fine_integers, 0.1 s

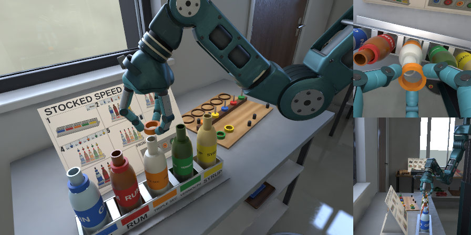R 528 184 261, 8 2 -100, -74 -67 -7, 32, tips 0 -24 152, 21 12 152, -21 12 151. Base. Camera 294 481 503, 42 -74 -52, -89 -46 -6
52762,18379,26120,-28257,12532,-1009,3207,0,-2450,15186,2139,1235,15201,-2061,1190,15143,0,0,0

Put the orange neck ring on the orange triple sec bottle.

52839,19093,24755,-28194,12513,-1034,1763,0,-878,14530,121,82,14164,-156,145,14207,-11,1,1
